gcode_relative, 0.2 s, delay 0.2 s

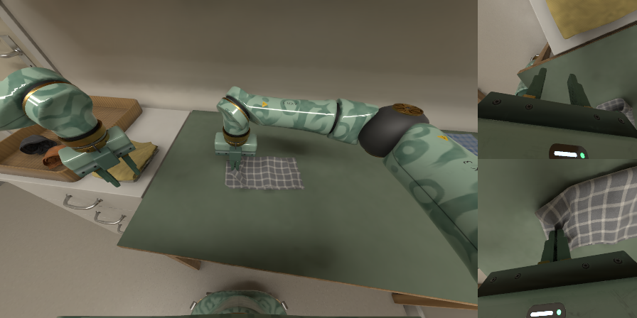R 507 13 844, -1 4 -100, -2 -100 -4, 3. L 423 292 911, -1 -1 -100, 72 -69 0, 40. Base. Head 0 50. Camera 194 0 1253, 64 0 -77, 0 -100 0

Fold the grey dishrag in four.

T1 G91 G1 X-0.6 Y0.5 Z-10.3 A-1.5 B-0.4 C0.0 S0.0
